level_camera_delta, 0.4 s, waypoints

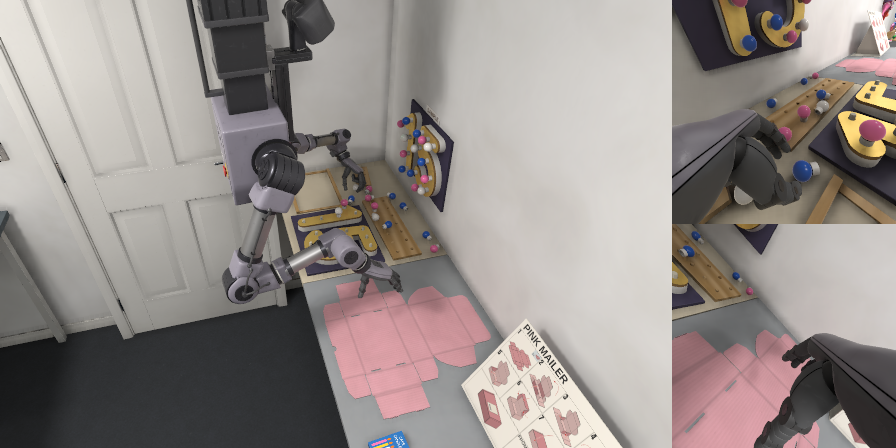R 113 1118 1041, 4 99 -11, 92 0 39, 96, tips 15 -12 123, 26 105 124, 5 106 125, -16 106 122, -40 102 103. L 52 1230 1765, -13 88 -47, -97 -1 26, 41, tips 15 -19 124, 23 -74 125, 5 -74 125, -11 -40 66, -27 -37 60. Base. Camera 2082, -1 63 78, 100 2 0

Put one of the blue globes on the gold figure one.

R500500500t500500500 L498525482499509499497t500497500i500502500m500503500r500500500l500500500 B500500500
